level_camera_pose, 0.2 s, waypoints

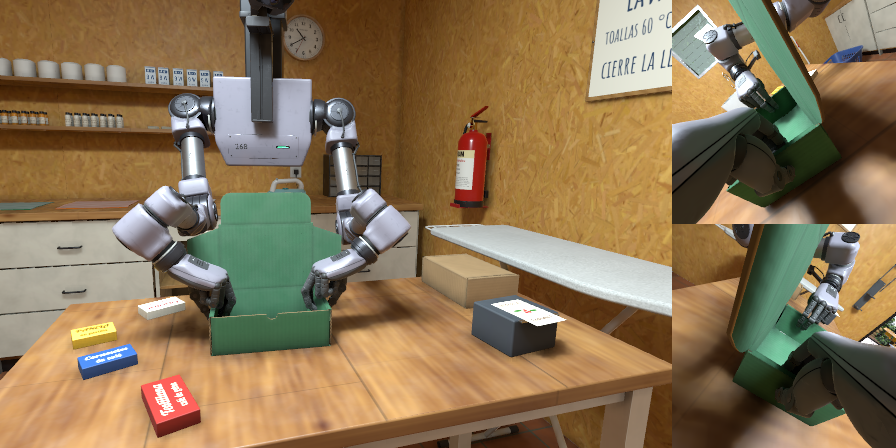R -244 330 794, 8 99 10, 98 -9 19, 3, tips 13 40 123, 21 58 125, 5 58 125, -12 43 56, -28 40 51. L -25 327 838, -20 98 -4, 96 20 20, 12, tips 15 -37 123, 22 -64 125, 5 -64 125, -12 -42 57, -28 -39 52. Base. Camera 380, 0 17 98, 100 -2 0
R439583448508599510598491519003t500500500i500500500m500500500r500500500l500500500 L494582459480598496596520520012t500500500i500500500m500500500r500500500l500500500 B500500500

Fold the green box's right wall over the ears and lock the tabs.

R438584449507599510598491518000t506528486i499483493m500485492r500500501l500499501 L494582460467594493592534520001t504475487i499516495m500514494r500500501
